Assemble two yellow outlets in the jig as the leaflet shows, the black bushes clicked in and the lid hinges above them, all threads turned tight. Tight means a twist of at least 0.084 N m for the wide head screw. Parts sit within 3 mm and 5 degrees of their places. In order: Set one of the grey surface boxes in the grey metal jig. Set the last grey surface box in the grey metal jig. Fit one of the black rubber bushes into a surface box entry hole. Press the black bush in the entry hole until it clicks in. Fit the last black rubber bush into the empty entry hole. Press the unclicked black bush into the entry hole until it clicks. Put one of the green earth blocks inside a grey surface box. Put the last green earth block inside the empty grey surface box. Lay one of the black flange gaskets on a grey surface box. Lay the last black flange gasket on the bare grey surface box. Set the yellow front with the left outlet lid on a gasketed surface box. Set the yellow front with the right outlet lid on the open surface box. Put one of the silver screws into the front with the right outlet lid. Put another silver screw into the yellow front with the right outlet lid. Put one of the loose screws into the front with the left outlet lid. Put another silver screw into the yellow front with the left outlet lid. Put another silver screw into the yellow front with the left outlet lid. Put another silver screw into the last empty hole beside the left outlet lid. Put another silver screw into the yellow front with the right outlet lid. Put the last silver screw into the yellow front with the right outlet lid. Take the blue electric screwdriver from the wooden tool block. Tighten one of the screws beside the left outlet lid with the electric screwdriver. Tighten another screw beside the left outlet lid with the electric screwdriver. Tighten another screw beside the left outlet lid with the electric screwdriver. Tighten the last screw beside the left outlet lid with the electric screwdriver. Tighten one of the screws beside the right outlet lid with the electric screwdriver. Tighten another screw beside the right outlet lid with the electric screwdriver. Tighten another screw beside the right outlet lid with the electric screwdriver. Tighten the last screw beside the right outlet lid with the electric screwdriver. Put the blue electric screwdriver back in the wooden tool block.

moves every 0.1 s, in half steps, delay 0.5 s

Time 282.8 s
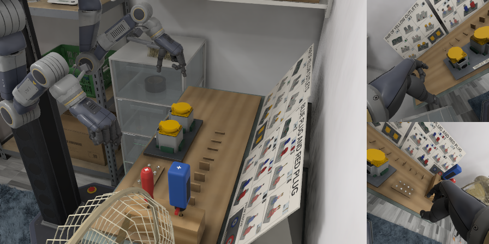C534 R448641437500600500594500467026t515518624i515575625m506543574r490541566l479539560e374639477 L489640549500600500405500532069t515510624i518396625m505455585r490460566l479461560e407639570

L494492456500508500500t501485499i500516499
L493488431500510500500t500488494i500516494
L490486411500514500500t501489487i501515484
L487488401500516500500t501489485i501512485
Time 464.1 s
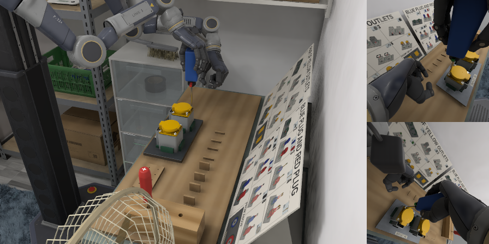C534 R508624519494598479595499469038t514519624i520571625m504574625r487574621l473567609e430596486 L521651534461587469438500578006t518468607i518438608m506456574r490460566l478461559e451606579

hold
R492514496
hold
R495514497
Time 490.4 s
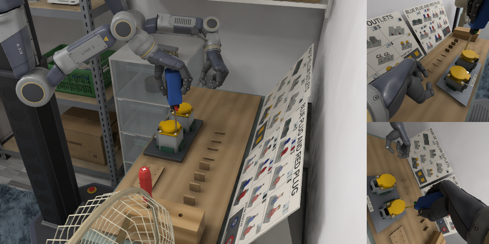C534 R493623478509598483596495527037t521521625i520572626m503573625r487572621l472567609e397613466 L521651534461587469438500578006t518468607i518438608m506456574r490460566l478461559e450606579

Rt496513497
R496496499t496513497i500494499
R496482499t496516497i500493499
R498472492500502500500t497521495i500491498m500493497
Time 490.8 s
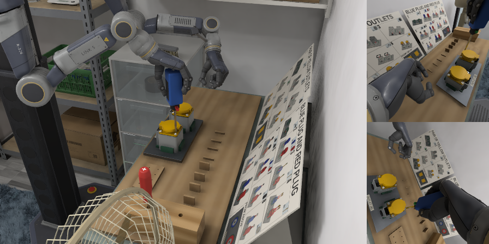C534 R493623478510598484596495529038t519520625i521572626m504573626r487573622l472567609e397613466 L521651534461587469438500578006t518468607i518438608m506456574r490460566l478461559e450606579

R502478468500508500500t497523495i500490498
R503488438500516500500t498522495
R506496414500524500500m500492498
R506502399500528500500
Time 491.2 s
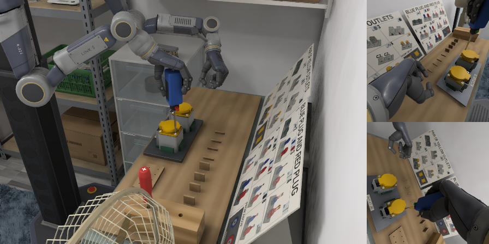C534 R493622478510598484596495529038t517519625i521571625m504573626r487573622l472567609e398613465 L521651534461587469438500578006t518468607i518438608m506456574r490460566l478461559e450606579

R506506393500530500500
R506506395498528501500
R507504397498528501500t498520495i500491498
R507504397500530500500i500492498e521490474
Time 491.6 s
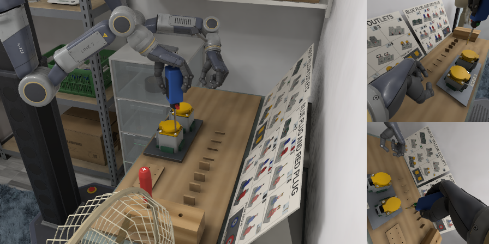C534 R494618466508598483598495517038t516519625i521571625m504573625r487574622l472567609e400613464 L521651534461587469438500578006t518468607i518438608m506456574r490460566l478461559e450606579

R507504397499530498500t497519496m501493498
R506504395497528499500
R506502395498528501500t497520495
R507504397500530500500
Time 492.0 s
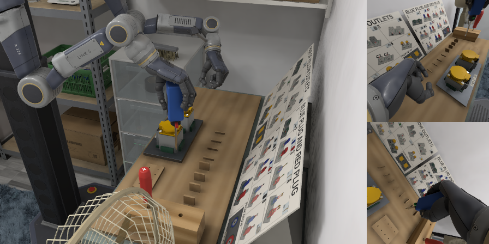C534 R495620446504598482600496498038t516519625i521571625m504573625r487574622l472567609e403612461 L521651534461587469438500578006t518468607i518438608m506456574r490460566l478461559e450606579

R506504401499528498500
R505504410497524499500
R503508442498516501500t499521495i499491498m500492497
R500514473500508500500
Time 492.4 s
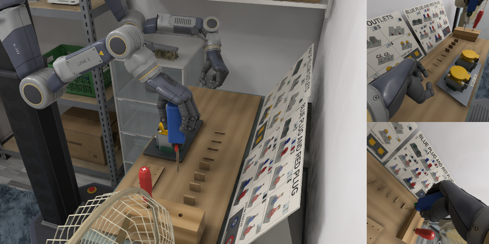C534 R497621422499598481597496476038t515519625i521571625m504574625r487574622l472567609e408609456 L521651534461587469438500578006t518468607i518438608m506456574r490460566l478461559e450606579

R499510492
R499504498497502499500t499522495i500491498
R498500501t499523495
hold
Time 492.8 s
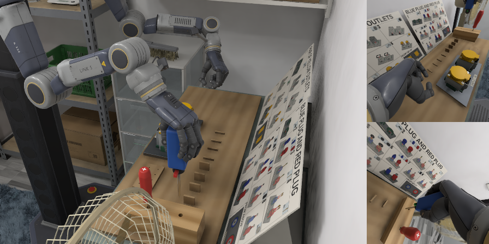C534 R499622401495598482590496457038t515519625i521571625m504574626r487574622l472567609e413605450 L521651533461587469438500578006t518468607i518438608m506456574r490460566l478461559e450606579

hold
hold
Rt499521495
hold
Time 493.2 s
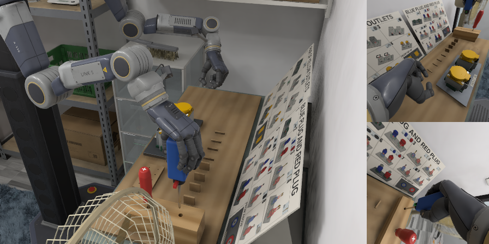C534 R499624399495598482589496455038t515519625i520571625m504574625r487574622l472567609e413606450 L521651534461587469438500578006t518468607i518438608m506456574r490460566l478461559e450606579

R499498504
hold
hold
hold
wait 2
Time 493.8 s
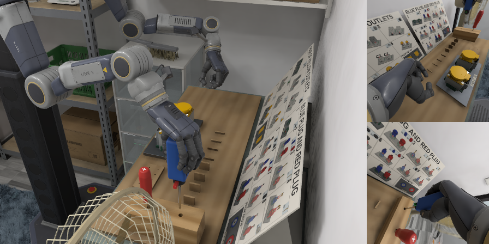C534 R499624399495598482589496455038t515519625i520571625m504574625r487574622l472567609e413606450 L521651533461587469438500578006t518468607i518438608m506456574r490460566l478461559e450606579

hold
R497510497
R498520492500502500500
R498526492
R497526497
R496534501
R499542503
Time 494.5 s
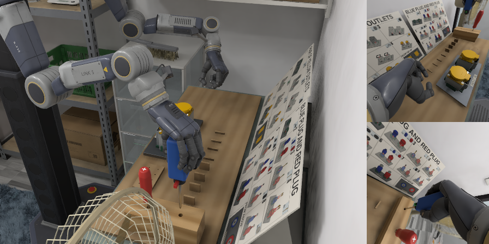C534 R499626399495598482589496455038t515519625i520571625m504574625r487574622l472567609e413606451 L521651534461587469438500578006t518468607i518438608m506456574r490460566l478461559e450606579

R497554503
R494572502t503527494i500489498m500493499
R497564497t504532491i500485496m500491498
R499528498t502530492
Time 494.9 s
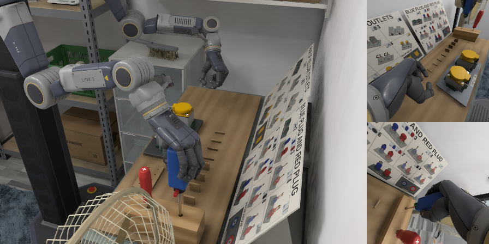C534 R500631397496598481589495454038t515519625i520570625m504573625r487574622l472567609e411606451 L521650534461587469438500578006t518468607i518438608m506456574r490460566l478461559e450606579

R496508501t500526493i500486497
Rt499523494i500489497m500492498
R497496503t498520495i500491498m500493498r500497499
Rt498518496i500492498
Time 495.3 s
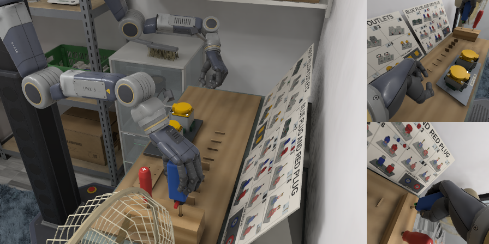C534 R499643397495598482589496454037t516520625i521571625m504573625r487574622l472567609e410608453 L521651533461587469438500578006t518468607i518438608m506456574r490460566l478461559e451606579

Rt497516496m500494498r501498500
hold
R498500501
R498500501t499521495i500490498m500493498r500497499
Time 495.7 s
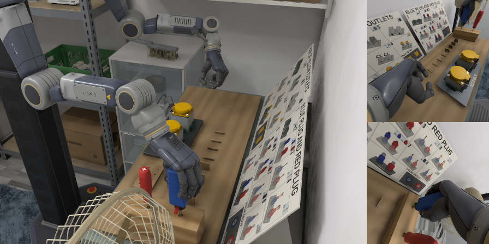C534 R499643398495598482589496454038t515519625i521571625m504573625r487574622l472567609e409608453 L521650534461587469438500578006t518468607i518438608m506456574r490460566l478461559e450606579

Rt500525494i499488497m500492498r500496499
Rt500526494m500491498
hold
Rt499525494i500488497
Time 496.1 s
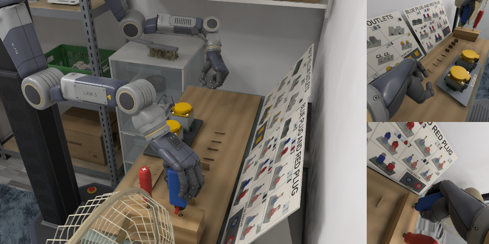C534 R499644398495598482589496454038t514519624i521570625m504574625r488574622l472567609e409608453 L521651533461587469438500578006t518468607i518438608m506456574r490460566l478461559e450606579

R498500501t499513498i500494499m500496499r500498500
Rt500500499i500499500m500500499r501500500
Rt500499500i500502500m500502500r500502500l500502500
R498498501t500498500i500503500m500503500r500503500l500503500
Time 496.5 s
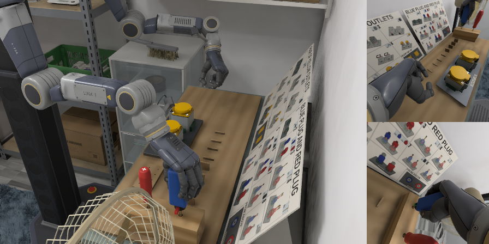C534 R499644398495598482589496454038t514519625i520570625m504573626r487574622l472567609e409608453 L521651533461587469438500578006t518468607i518438608m506456574r490460566l478461559e450606579

Rt500497500i500504500m500504500r500504500l500505500
Rt500494500i500508500m500507500r500507500l500512500
Rt501490500i500512500m500510500r500511500l500518500
Rt501493500i500510500r500508500
hold
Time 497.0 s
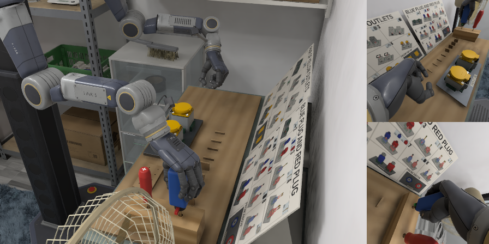C534 R499644398495598482589496454042t514517625i521573625m504576626r487576622l472569609e409608453 L521651533461587469438500578006t518468607i518438608m506456574r490460566l478461559e450606579

hold
Rl501501500
hold
hold
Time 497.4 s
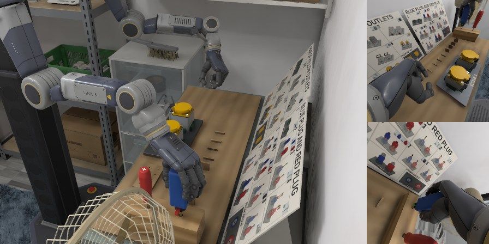C534 R499644398495598482589496454059t514509625i521583626m504584626r487585622l472585609e409608453 L521651534461587469438500578006t518468607i518438608m506456574r490460566l478461559e450606579

hold
R498478501 L488492516506490494500
R498454501 L479482534512480486500
R496438501 L475476540516476484500
R496434499 L473476540518474484500
R497434499 L475476540519474486500
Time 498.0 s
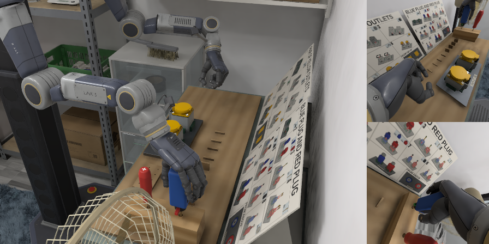C534 R499644398495598482589496454064t515507624i521586625m504587626r487587622l473589609e409608453 L521651534461587469438500578006t518468607i518438608m506456574r490460566l478461559e450606579

R495436504 L477476541519474486500
R478444524 L477478541521476487500
R456452546 L477478539521476487500
R443458558 L475476540519474488500
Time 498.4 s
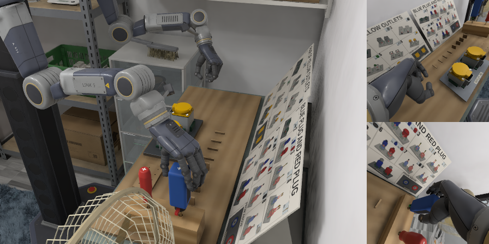C534 R499631398495598481589495454064t515507624i521586625m504587626r487587622l473589609e411606451 L517646542476594474425500566006t518468607i518438608m506456574r490460566l478461559e435612578

R439462559 L475478540520474489500
R451474545 L479482534518478492500
R471486528 L487486525515484493500
R486494515 L492492515510490497500
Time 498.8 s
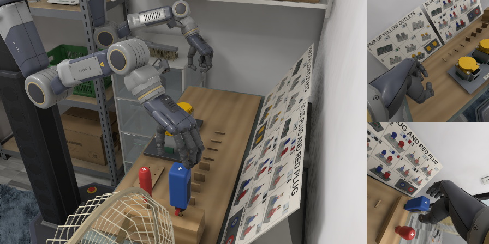C534 R495618402495598481589495454064t515507625i521586625m504587626r487587622l473589609e411607452 L513641551491599485413499550006t518468607i518438608m506456574r490460566l478461559e423615574

R492500509 L496498508506496498500
L497502503
R497500503
hold
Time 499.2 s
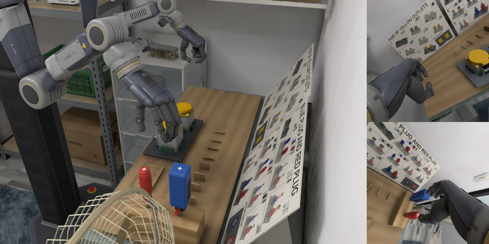C534 R484611413496598481589495454064t515507625i521586625m504587626r487587622l473589609e406610456 L509636560500600498406501534006t518468607i518438608m506456574r490460566l478461559e414615571

hold
hold
hold
L498500501500498500500
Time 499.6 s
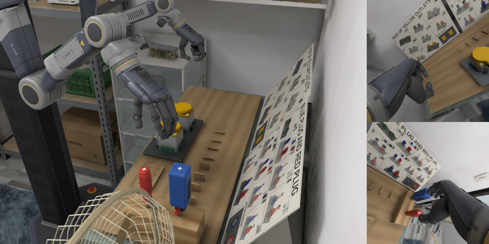C534 R484611413495598482589496454064t515507625i521586625m504587626r487587622l473589609e405610457 L509636560500600500406500533006t518468607i518438608m506456574r490460566l478461559e413615571

hold
L498502501500500500500
hold
hold
hold
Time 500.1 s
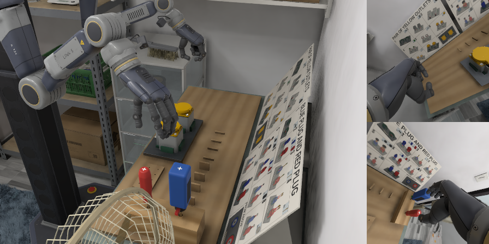C534 R484611414495598482589496454064t515507625i521586625m504587626r487587622l473589609e406610457 L509635560500600500405500532006t518468607i518438608m506456574r490460566l478461559e413615571

hold
hold
hold
hold
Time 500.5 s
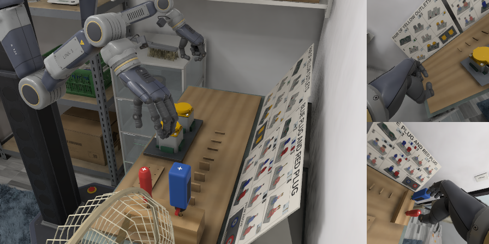C534 R484611414495598482589496454064t515507625i521586625m504587626r487587622l473589609e406610457 L509635560500600500405500532006t518468607i518438608m506456574r490460566l478461559e413615571

hold
hold
hold
hold
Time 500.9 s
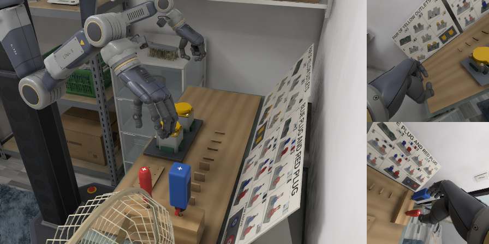C534 R484611413495598482589496454064t515507625i521586625m504587626r487587622l473589609e406610457 L509635560500600500405500532006t518468607i518438608m506456574r490460566l478461559e413615571

done
